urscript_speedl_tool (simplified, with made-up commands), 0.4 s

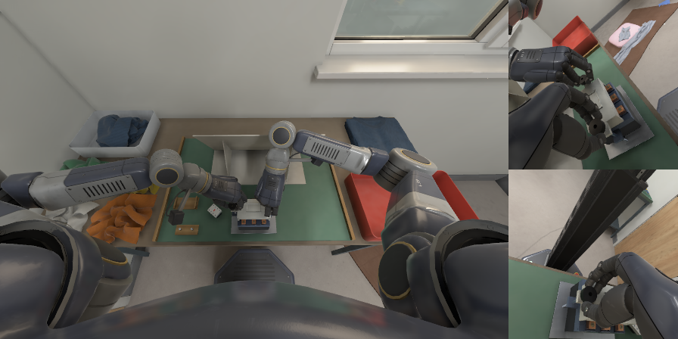R 63 531 193, 4 100 -2, -30 0 -95, 18, tips 15 31 124, 24 66 125, 6 64 125, -10 43 56, -22 42 51. L -70 520 188, 5 100 0, -100 5 0, 18, tips 16 -29 124, 24 -62 125, 6 -62 125, -10 -43 56, -22 -42 51. Base. Head 0 58. Camera 1473, 0 85 53, 100 0 0

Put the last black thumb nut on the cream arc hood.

right: speedl(in_tool([0.000, 0.000, 0.000, 0.00, 0.00, 0.00]), a=5)
right: rq_move(245)
right: set_thumb([0.000, 0.000, 0.000])
right: set_index([0.000, 0.000, 0.000])
right: set_middle([0.000, 0.000, 0.000])
right: set_ring([0.000, 0.000, 0.000])
right: set_little([0.000, 0.000, 0.000])
left: speedl(in_tool([-0.006, -0.004, 0.014, 0.00, 0.00, 0.00]), a=5)
left: rq_move(245)
left: set_thumb([0.000, 0.000, 0.000])
left: set_index([0.000, 0.000, 0.000])
left: set_middle([0.000, 0.000, 0.000])
left: set_ring([0.000, 0.000, 0.000])
left: set_little([0.000, 0.000, 0.000])
set_base([0.000, 0.000, 0.000])
set_head([0.00, 0.00])
